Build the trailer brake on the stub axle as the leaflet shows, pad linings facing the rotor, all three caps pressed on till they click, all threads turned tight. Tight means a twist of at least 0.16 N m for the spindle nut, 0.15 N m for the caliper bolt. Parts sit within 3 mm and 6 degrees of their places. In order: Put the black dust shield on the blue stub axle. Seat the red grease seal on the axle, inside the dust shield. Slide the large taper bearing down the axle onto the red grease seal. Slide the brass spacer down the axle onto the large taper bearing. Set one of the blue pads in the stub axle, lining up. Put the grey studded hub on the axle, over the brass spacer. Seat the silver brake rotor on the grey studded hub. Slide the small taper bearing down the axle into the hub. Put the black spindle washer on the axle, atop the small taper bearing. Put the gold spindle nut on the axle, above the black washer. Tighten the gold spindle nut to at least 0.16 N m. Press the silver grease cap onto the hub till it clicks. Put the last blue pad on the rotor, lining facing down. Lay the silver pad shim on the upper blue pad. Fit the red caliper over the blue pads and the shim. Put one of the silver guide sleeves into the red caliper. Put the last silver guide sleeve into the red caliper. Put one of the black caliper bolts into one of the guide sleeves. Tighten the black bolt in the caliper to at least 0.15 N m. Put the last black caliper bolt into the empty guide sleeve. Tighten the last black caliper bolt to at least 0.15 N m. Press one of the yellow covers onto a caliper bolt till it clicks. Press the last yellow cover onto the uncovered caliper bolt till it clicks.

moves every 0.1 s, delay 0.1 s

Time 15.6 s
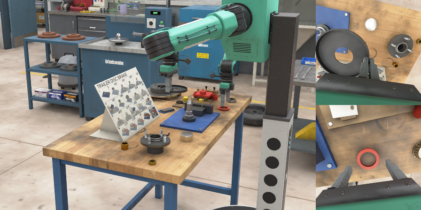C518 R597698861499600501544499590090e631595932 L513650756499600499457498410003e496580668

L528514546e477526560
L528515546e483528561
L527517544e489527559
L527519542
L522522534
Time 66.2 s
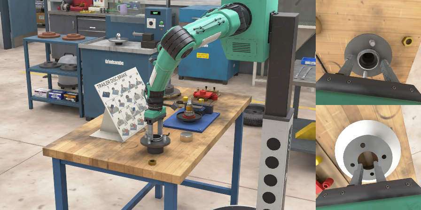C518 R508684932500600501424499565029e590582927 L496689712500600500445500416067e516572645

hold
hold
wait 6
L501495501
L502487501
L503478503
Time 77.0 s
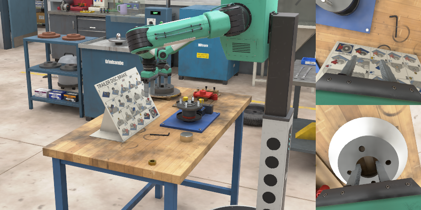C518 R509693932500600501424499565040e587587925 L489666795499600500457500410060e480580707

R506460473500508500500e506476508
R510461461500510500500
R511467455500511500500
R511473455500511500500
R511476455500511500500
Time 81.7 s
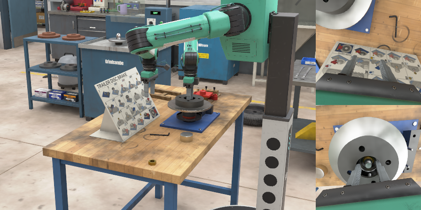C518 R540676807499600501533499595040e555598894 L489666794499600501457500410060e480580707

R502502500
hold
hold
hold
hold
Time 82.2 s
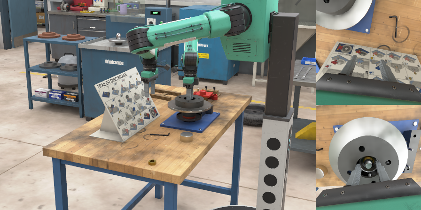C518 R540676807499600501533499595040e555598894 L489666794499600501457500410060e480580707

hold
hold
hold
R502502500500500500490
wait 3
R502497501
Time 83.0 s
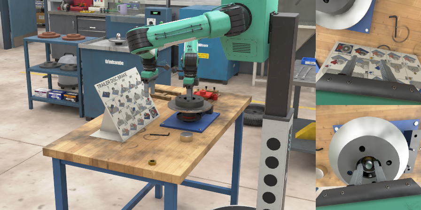C518 R540677807499600501533499595030e555599894 L489666794499600501457500410060e480580707

R502488501
R502480501500498500500 L503497500501502500540
R502476503501492501500 L509492499501510501540
R503477507501484502500e495475507 L517489498501519502537
R506480512500475503500 L526491497501526502500
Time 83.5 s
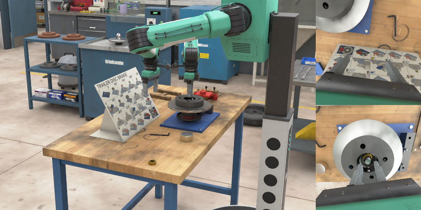C518 R541669808498600502525499597030e554595895 L491664794498600502448501414101e480580707

R508485517500468503540 L532496496502530502500
R509488519500466503540 L535499496502531502500e499496500
R509490519499466504540 L535501496502531502500
R509492520498465504540 L535502496502532502500
R510496520498465503528e515475521 L535503496503532501500
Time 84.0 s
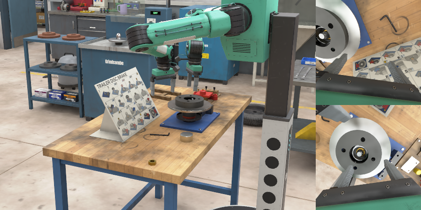C518 R544662816492600498468500595092e556581904 L508663792497600507411501454110e479578706

R509503517498466503500 L535504496503531500500
R508511513498466503500 L535506495503531500500
R506517509498465503500 L535508495503531500500e499502508
R504520505498468502500 L534510496503531500500
R502520501498477501500 L529514497503530499500
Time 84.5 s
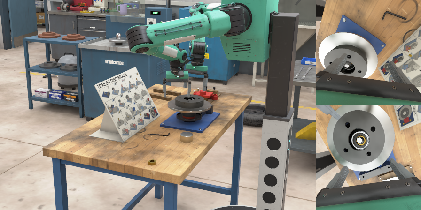C518 R548667823491599489418499557110e563573912 L526666789502599513400501510110e479579708

R502517500498486500500 L523517496502526499500
R501509499 L514517497501517499500
L506514499501508500500
L502508500
R501499500 L502502500500501500500
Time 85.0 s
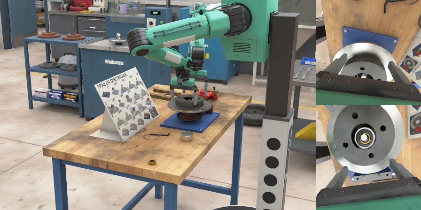C518 R548673823493599485409500542110e563575912 L534674788507599515409501542110e480583712

L501499500
hold
R501502500 L501502500500499500500
R500508499501500501500 L503509502500499501500
R499514498 L504513505
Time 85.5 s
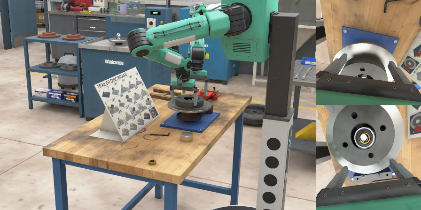C518 R548673824493599485409500542110e563575912 L534675788508599515409501542110e480583712

R499516498 L505510508500499501500
R499513496501499500500e493507492 L506505510
R498507493e491503491 L506501511e499502514
R497502490e492502491 L506499510e498500514
R497500490e493502493 L506499511
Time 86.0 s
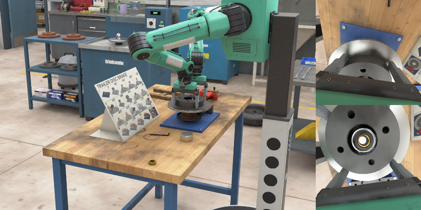C518 R547680821493599487409499541110e560580909 L536679792506599514409500541110e480588718

R497499489e493502493 L507498513
R495499486498500501500e493504491 L507495514
R494498483 L507492514
R494496483 L507488514
R494492483 L507486514
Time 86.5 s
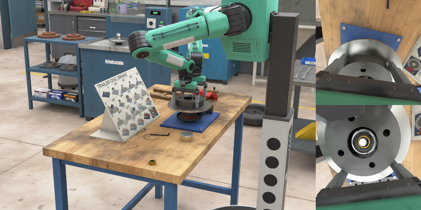C518 R546680821495599491409499542110e557579905 L536679792504599509409500541110e480587722

R494489483
R495487484
R495487484
hold
hold
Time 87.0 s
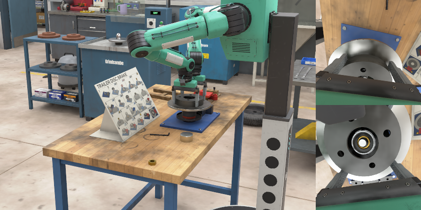C518 R546679821496600493409499542110e556579905 L536677792504600509409500541110e480586722

hold
R496491483493504504500 L506492515508505498500
R498490482493509504500 L505492515508509497500
R499490481494511504500 L505492516508511497500
R498491482494511504500 L506492516508511497500
R497491482494510504500 L506492516507511496500
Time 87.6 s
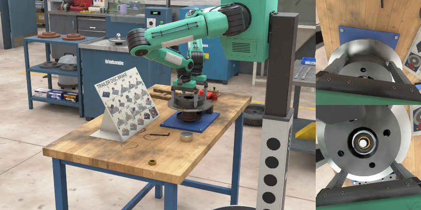C518 R548678820495600494414499551110e557581905 L534678792505599509413500550110e479584723

R496492482494510504500 L507492515507510496500
R495495484494506505500 L509494514507507496500
R493498485 L511497514
R492499486e500502500 L512499513
R491500486 L512500513
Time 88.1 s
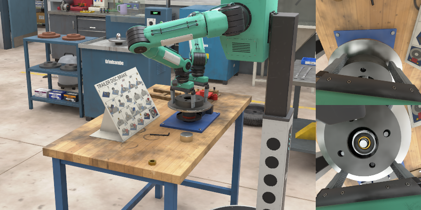C518 R549679819494600495422498563110e558586904 L533679793506599509421499562110e479582724

R491502486 L511503513
R491504486 L511505512e502507501
R491504486 L512505512
R492503486 L512504512
R492502486 L512503513
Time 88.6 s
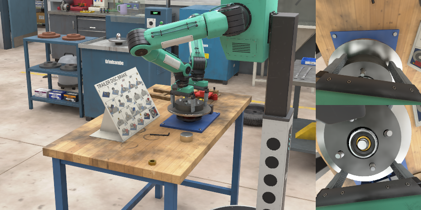C518 R549685819494600495422498562110e558589903 L533685793506599509421499562110e479586725

R491501486 L511501512
R491498486 L511499513
hold
hold
R495497491 L507498507
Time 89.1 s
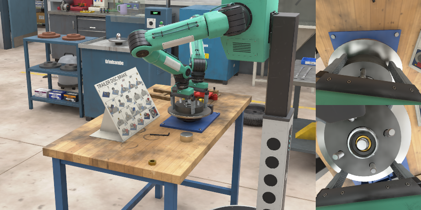C518 R549687819494600495422498562110e559590903 L533687793507599509421500562110e480587725

R500496497 L503497501
R504495502 L498496496
R507493507 L495493491
R507488507 L496488492
R504480503e501484507 L498481496
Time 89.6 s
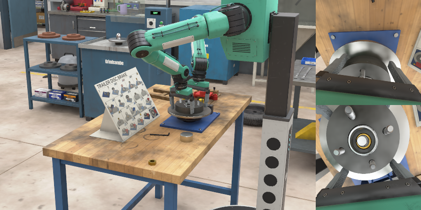C518 R551686820491599491422498562110e562590907 L532685792510599514421499562110e480586719

R501473501501500499500 L497475497500500501500
R501468501503500497500 L492474493499500501500
R502460501505500496500 L480476484497500502500e497470485
R502455501507500495500 L467479474495500503500
R502461501507500495500 L461483469495500503500e504477463
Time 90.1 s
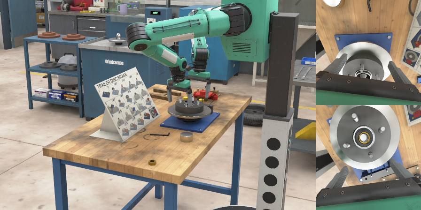C518 R552671821493600494422499562110e560579908 L527674788508599512421499562110e478576713

R502472500505500496500 L459487467495500503500e508487458
R502485500 L459489467495500504500e509488463
R502494500501500499500 L461490471495500504500
L470492478495500503500e507493477
L479494484e508503480
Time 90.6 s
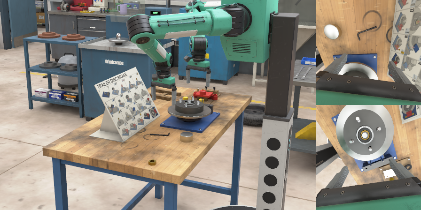C518 R552659821499600501422499562110e556570906 L505668772502600504421499562110e481566694

R501500501 L490498491498500501500e504504488
Le501503498
L501499500
hold
hold
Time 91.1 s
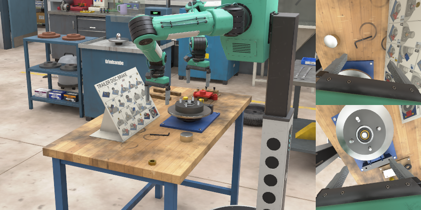C518 R552659821499600501422499562110e556569906 L499666768500600501422500562110e483567688

hold
L502499501
L502499502
hold
hold
hold
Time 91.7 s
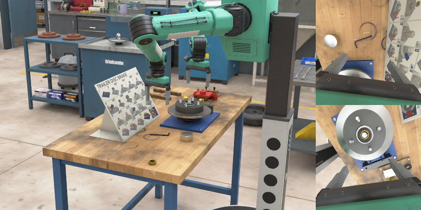C518 R552659821499600501422499562110e556569906 L499666768500600501421500562110e483567689

B500498504
B501492515
B502483531
B503474547
B504468559
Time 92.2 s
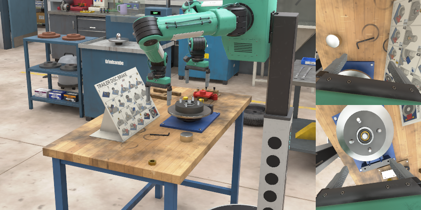C518 R550659821499600501418499557110e551569906 L501667765500600501418500557110e488567686

B505464567
B506462571
B506463570
B505467564
B504472554
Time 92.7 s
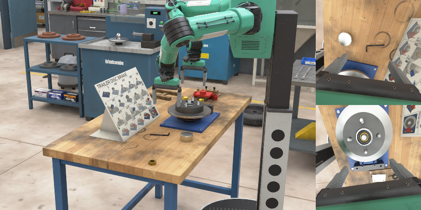C518 R545659822499600501406499535110e526569905 L511666756500600501406500535110e517567676

B503479540
B501487525
hold
hold
hold
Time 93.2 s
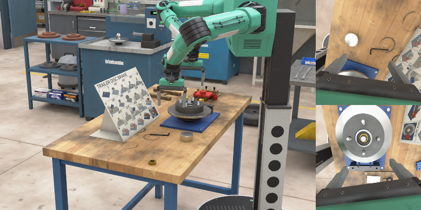C518 R543659822499600501403499526110e513569901 L516666752500600501403500525110e533567673

hold
hold
hold
hold
hold
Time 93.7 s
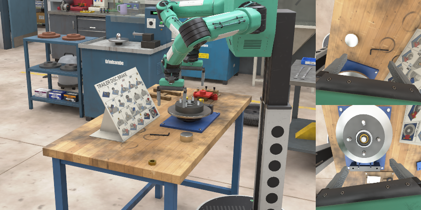C518 R543659822499600501403499526110e513569901 L516666752500600501403500525110e533567673

hold
R501501500 L501501500
R501507501e500507501 L501507501e499508501
R501515501e500516501 L501515501e500517501
R501520501e500521501 L501520501e499522501
R501520501e500521501 L501520501e499521501
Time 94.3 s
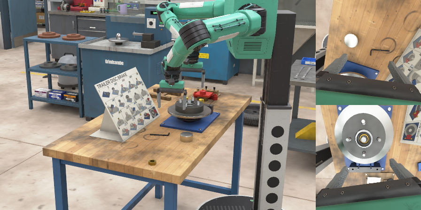C518 R543662822499600501403499526110e513573901 L516670752500600501403500525110e533570673

R501517501e500517501 L501516500e500518501
R501508501 L501507500
hold
hold
hold
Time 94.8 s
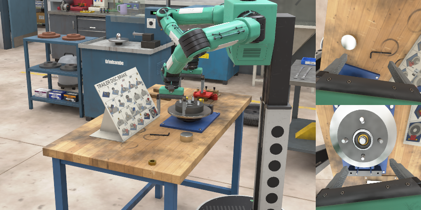C518 R543669822499600501403499526110e513579901 L516677752500600501403500525110e533577672

hold
R496493506500499500460
R490486513500497500460
R481483524500496500466
R474484533500495500500
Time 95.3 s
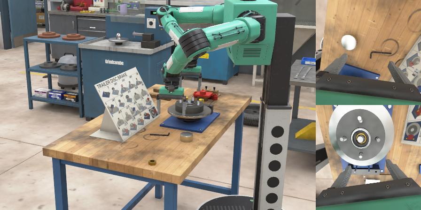C518 R541666824499600501403499524080e514576905 L516677752500600501403500525110e533577672

R468486539500494500500
R466488541500494500500
R465489541500494500500 L501499501
R464490540500494500500e527482535
R462490537500494501500
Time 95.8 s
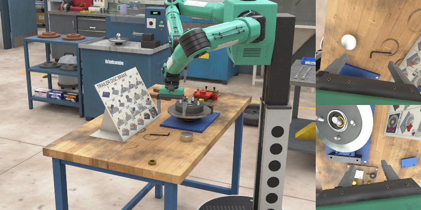C518 R524659844499600500401499514068e527565927 L516677752500600501403500525110e533577672

R459490533500494501500
R457490528500494500500
R454490523500494500500
R450489517501494500500e497495496
R448489511501494501500e491496490
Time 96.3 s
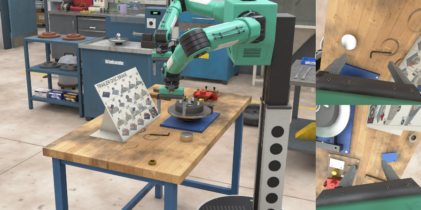C518 R502654861500600500400500503068e537560938 L516677752500600501403500525110e533577672

R448489504500493501500e486497484
R448491499500493501500e482500479
R447492495500494501500e479504475
R449496492500494501500e477506471
R450506491500494500500
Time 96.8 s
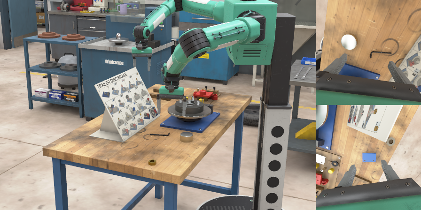C518 R474649863499600500400499491068e530559930 L516677752500600501403500525110e533577673

R453516491500494500500
R460529492500494501500
R468539493500494501500e482530469
R477548495500494501500e485532470
R484552497500494501500
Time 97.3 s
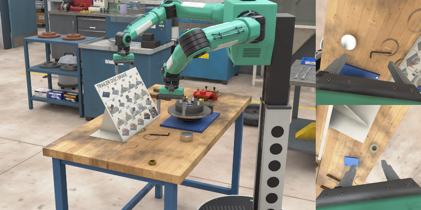C518 R451660859500600500402500480068e518570914 L516677752500600501403500525110e533577672

R490554498500494501500
R494554499500494501500
R498551499500494501500e497536479
R501545499500495501500e498530480
R501533500
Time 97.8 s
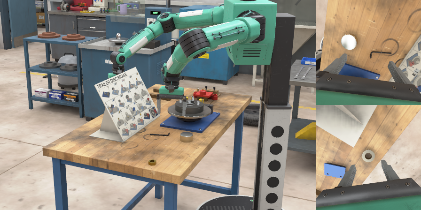C518 R444687858500600500405500469068e515588902 L516677752500600501403500525110e533577672

R502521500
R502510501
R501503500
hold
hold
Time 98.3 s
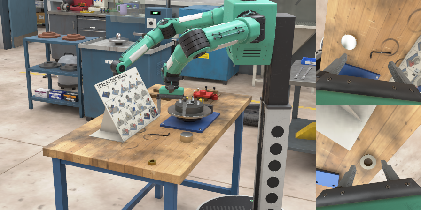C518 R444698858499600500406499467068e515595898 L516677752500600501403500525110e533577672

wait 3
R502499500
hold
hold
R502498501
hold
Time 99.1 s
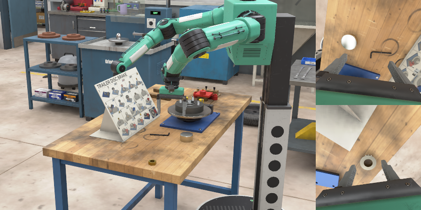C518 R444698858499600500406499467068e515595898 L516677752500600501403500525110e533577672

R501502501
R501509501
R502513501501499500500
R502513501
R501508501
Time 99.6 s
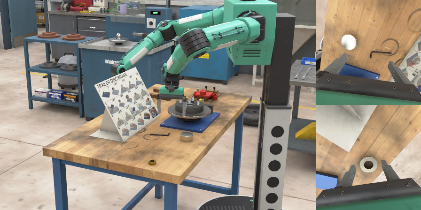C518 R445702858499600500406500466068e515597897 L516677752500600501403500525110e533577672

hold
hold
R501499501500500500460
R501499501500500500460
R502499500500500500460
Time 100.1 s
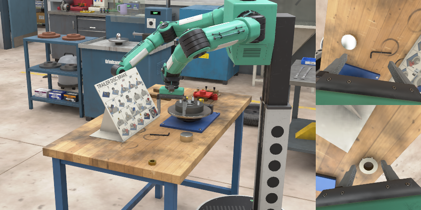C518 R445704859500600501406500466056e515599896 L516677752500600501403500525110e533577672

R502499500500500500460
R501499500500500501490
R501499500500500501490
R501499501500500500490
hold
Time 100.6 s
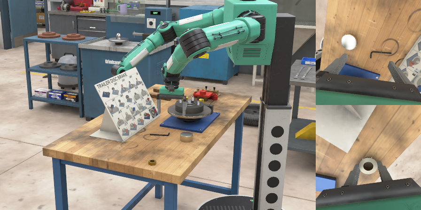C518 R445704858499600501406499466047e515599896 L516677752500600501403500525110e533577672

hold
R502499500
hold
hold
hold
R501489500
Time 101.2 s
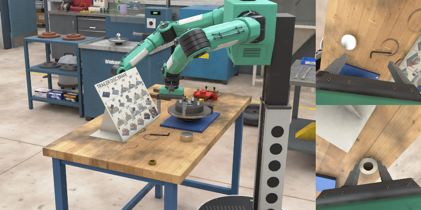C518 R445704859499600501406500466047e515599896 L516677752500600501403500525110e533577672

R501477500e498485505
R501463501e497475510
R502454501e498471513
R503447499e499470514
R503444499e500469513
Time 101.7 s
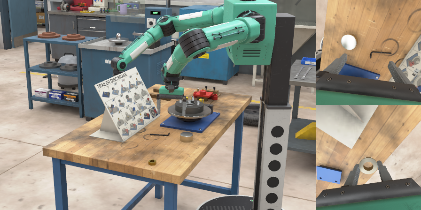C518 R445691858499600501406499466047e514589901 L516677752500600501403500525110e533577672

R504443498e501467511
R505444497e502470510
R507443495e502471508
R508444494e503470506
R509443492e504469505
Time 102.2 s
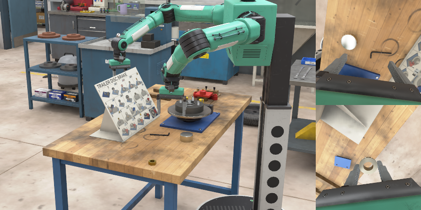C518 R447662857499600501406499467047e516572909 L516677752500600501403500525110e533578672

R513447490e504474504
R516448486e504474502
R520451483e504474500
R526457478e504477499
R531465473e503480497
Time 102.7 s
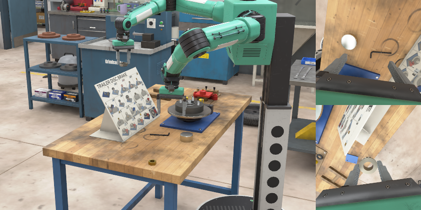C518 R453634850499600501406499466047e519556912 L516677752500600501403500525110e533577672

R537478468e500485493
R541491465e498489490
R543500465e496494488
R544505467e495497487
R547510470e495499488
